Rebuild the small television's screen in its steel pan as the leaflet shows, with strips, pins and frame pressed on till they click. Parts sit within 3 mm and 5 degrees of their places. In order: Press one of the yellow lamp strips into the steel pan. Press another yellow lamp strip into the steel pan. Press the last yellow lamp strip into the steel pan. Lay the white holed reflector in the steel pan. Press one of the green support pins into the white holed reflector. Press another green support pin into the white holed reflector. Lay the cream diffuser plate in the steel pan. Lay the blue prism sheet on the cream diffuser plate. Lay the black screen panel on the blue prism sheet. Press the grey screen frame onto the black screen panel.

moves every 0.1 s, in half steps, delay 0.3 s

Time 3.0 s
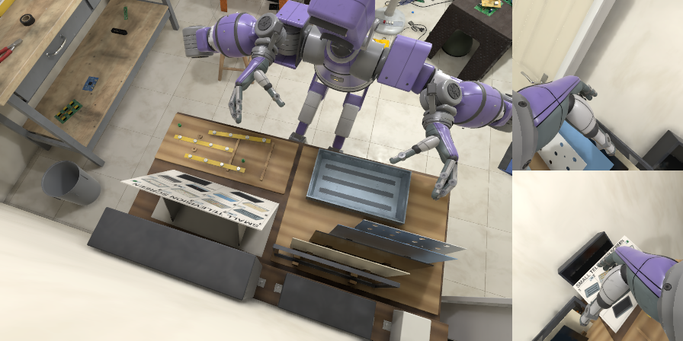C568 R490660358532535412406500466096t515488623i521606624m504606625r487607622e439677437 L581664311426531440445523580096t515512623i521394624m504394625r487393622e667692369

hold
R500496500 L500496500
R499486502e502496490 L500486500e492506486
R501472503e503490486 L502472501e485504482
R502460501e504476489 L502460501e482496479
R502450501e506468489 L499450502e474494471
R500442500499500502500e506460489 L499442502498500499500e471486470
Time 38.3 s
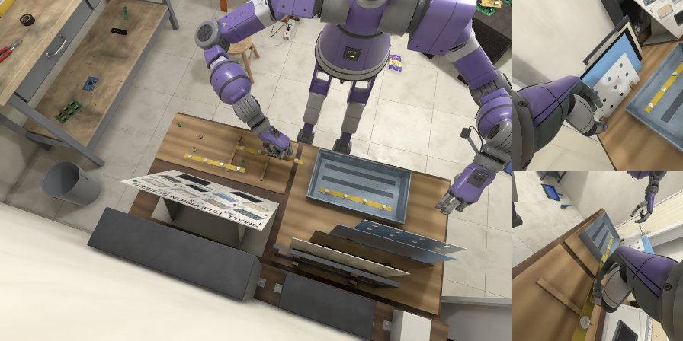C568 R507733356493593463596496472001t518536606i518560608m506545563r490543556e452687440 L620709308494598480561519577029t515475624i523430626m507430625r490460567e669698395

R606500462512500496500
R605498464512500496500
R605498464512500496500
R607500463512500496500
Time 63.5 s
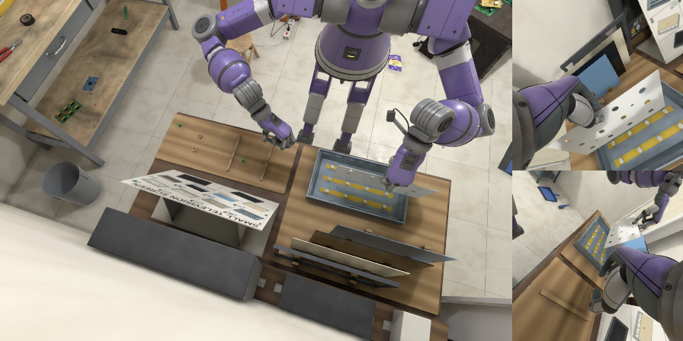C568 R502722363490595471594499466017t517524606i517569607m507544574r490541566e448678447 L578702328504599511535488593000t515459624i523447625m506448625r490458556e645692362

L490502522e498488493
L494500511
L499500504502502501500
hold
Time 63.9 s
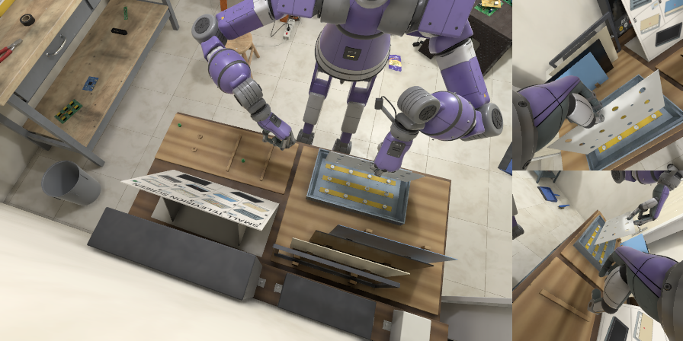C568 R502722363490595471594499466017t517524606i517569607m507544574r490541566e448678447 L574703337506598517535482592000t515459624i523447625m506448625r490458556e644688359

hold
hold
hold
hold
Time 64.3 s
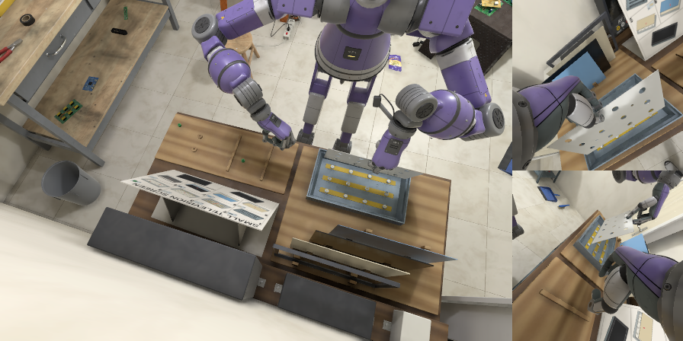C568 R502722363490595471594499466017t517524606i517569607m507544574r490541566e448678447 L573703338505598518536482592000t515459624i523447625m506448625r490458556e645688359

L499504502
L500508504500498500500e509492499
L503512510e515488499
Re496494499 L505516515e518490502
L505524517499500497500e519490505
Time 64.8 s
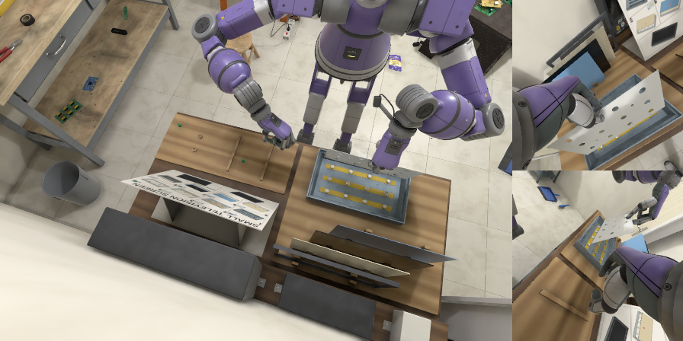C568 R502722363490595471594499466017t517524606i517569607m507544574r490541566e448678447 L573703338505598518536481592000t515459624i523447625m506448625r490458556e645688360

L503530516e521488508
L503532510500498500500e518496509
L502532505e513506511
L499524502
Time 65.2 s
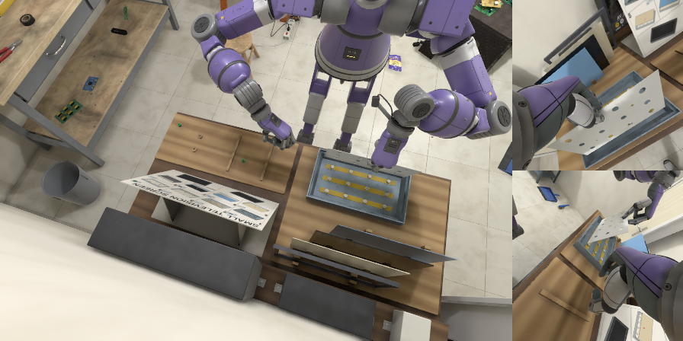C568 R502722363490595471594499466017t517524606i517569607m507544574r490541566e448678447 L574707341506598517535482592000t515459624i523447625m506448625r490458556e648686360

L500516500
L500514500
L500510500
hold
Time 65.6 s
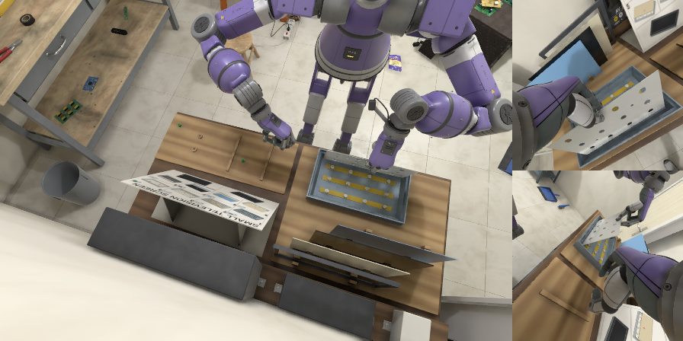C568 R502722363490595471594499466017t517524606i517569607m507544574r490541566e448677447 L574713342506598517534482592000t515459624i523447625m506448625r490458556e651687362

hold
hold
hold
hold
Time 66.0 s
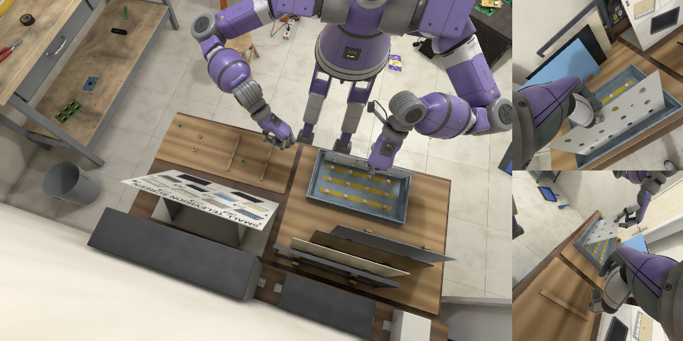C568 R502722363490595471594499466017t517524606i517569607m507544574r490541566e448677447 L574715342506598517534482592000t515459624i523447625m506448625r490458556e651687363

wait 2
L499502497503500499500t500493497i500504498m500504498
L498502495504500500500t500499500i500501500m500501500
L496506488507500498500t500501500i500499500m500499500
L494510481507500498500
L493514474505500498500i500499500m500499500
L491518471505500498500
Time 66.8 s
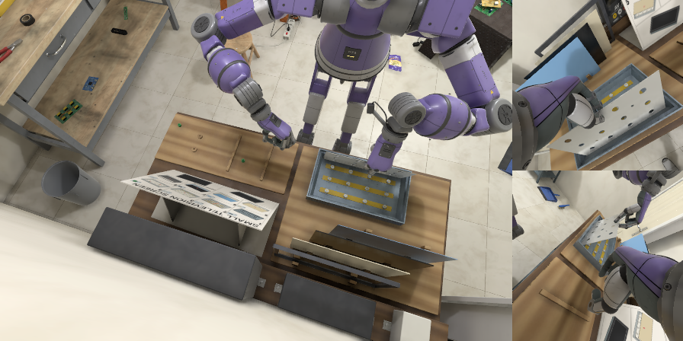C568 R502722363490595471594499466017t517524606i517569607m507544574r490541566e448678447 L574715342506598520534479592000t515460624i523447625m507448625r490458556e651687362

L492522469505500498500t500505500i500494500m500494500r500500501
L490528469506500500500t500504500i500496500m500495500r500501503
L490532469t500509500i500492500m500491500r500501505
L492536469t500503500i500498500m500497500r500501505
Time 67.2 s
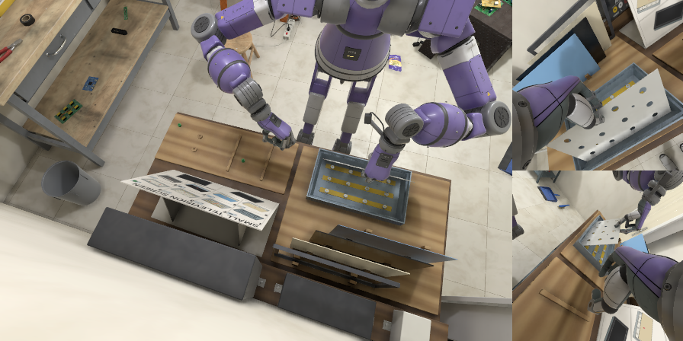C568 R502722363490595471594499466017t517524606i517569607m507544574r490541566e448678447 L572718336508597524534474591000t515461624i523445626m507446625r490458556e648688361

L493538474t500507500i500494500m500494500r500501505
L494538476t500503500i500498500m500498500r500501504
L494538481t500508500i500492500m500493500r500500503
L495536483t500503500i500497500m500498500r500500502
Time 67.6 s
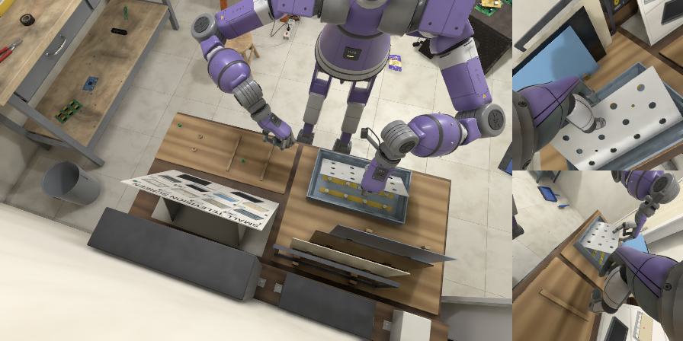C568 R502722363490595471594499466017t517524606i517569607m507544574r490541566e448677447 L570726329508596527534472590015t515468624i523438625m507438625r490459562e645690361

L496534488t500507500i500493500m500493500
L498528489t500507500i500494500m500493500
L496520492
L496512492
